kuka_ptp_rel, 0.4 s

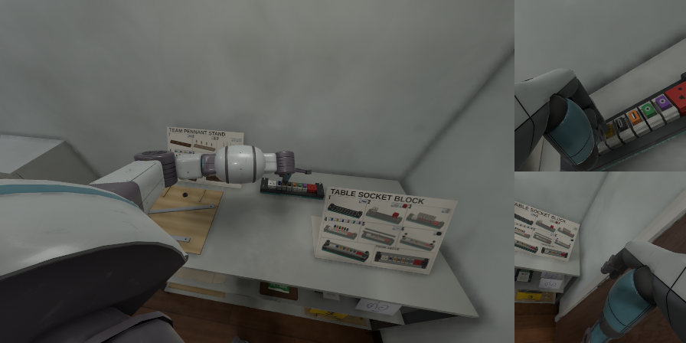R joints -56 51 129 138 117 -101 15, 149 -498 588, 0 0 -100, 100 0 0, 119, tips 21 -14 152, 30 130 154, 6 130 154. L joints 58 49 -66 104 24 -80 83, 699 274 78, 2 0 -100, -88 -48 -2, 0, tips 29 -55 100, 26 -57 152, 8 -54 93. Torso joints 548. Base. Head 34 44. Camera 120 46 732, 59 40 -70, 56 -83 0

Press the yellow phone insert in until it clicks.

R: PTP_REL {A1 0.26, A2 -0.32, A3 0.48, A4 0.10, A5 0.46, A6 -0.29, A7 -0.09}
L: PTP_REL {A1 0.61, A2 3.17, A3 0.25, A4 3.02, A5 1.64, A6 -0.25, A7 -0.02}
L: SET_index({index_x 0.0, index_y -0.9, index_z 0.8})
